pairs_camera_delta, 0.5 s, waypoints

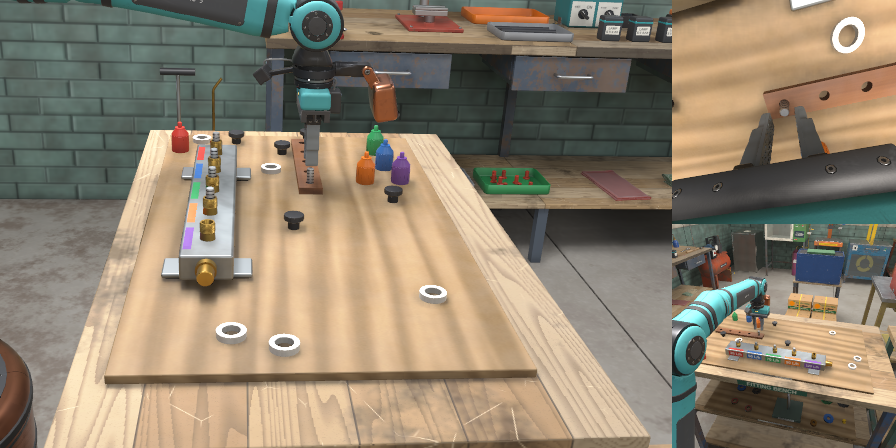R -42 -116 1404, -5 92 40, -10 -40 91, 26. Camera 525, 5 -92 -40

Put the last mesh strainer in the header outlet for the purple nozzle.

position x=-1 y=+21 z=+8
